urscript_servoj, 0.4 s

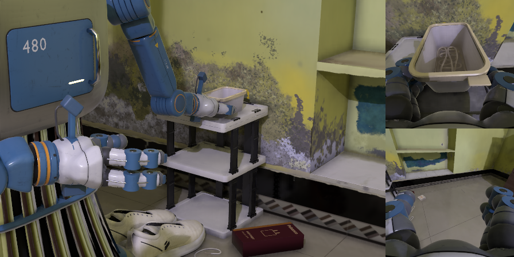R joints 52 94 13 95 67 52 -102, 380 -48 537, 43 90 -7, 90 -43 -1, 103, tips 0 -64 116, 15 62 118, -15 62 118. L joints 100 116 29 23 149 50 -95, -3 749 376, 0 97 -26, 100 0 0, 76, tips 0 51 116, 15 -47 117, -15 -47 117. Torso joints 26. Camera 954 -709 844, -55 78 -29, 82 58 1
servoj([0.9120, 1.6386, 0.2275, 1.6585, 1.1697, 0.9159, -1.7812]) # right
rq_move(26) # right
set_thumb([0.000, -0.064, 0.116]) # right
set_index([0.015, 0.062, 0.118]) # right
set_middle([-0.015, 0.062, 0.118]) # right
servoj([1.7478, 2.0214, 0.5102, 0.3998, 2.5939, 0.8795, -1.6555]) # left
rq_move(87) # left
set_thumb([0.000, 0.051, 0.116]) # left
set_index([0.015, -0.047, 0.117]) # left
set_middle([-0.015, -0.047, 0.117]) # left
set_torso([0.026])

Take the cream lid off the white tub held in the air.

rq_move(70) # right
set_thumb([0.000, -0.056, 0.117]) # right
set_index([0.015, 0.056, 0.118]) # right
set_middle([-0.015, 0.056, 0.118]) # right
rq_move(111) # left
set_thumb([0.000, 0.048, 0.116]) # left
set_index([0.015, -0.042, 0.118]) # left
set_middle([-0.015, -0.040, 0.117]) # left
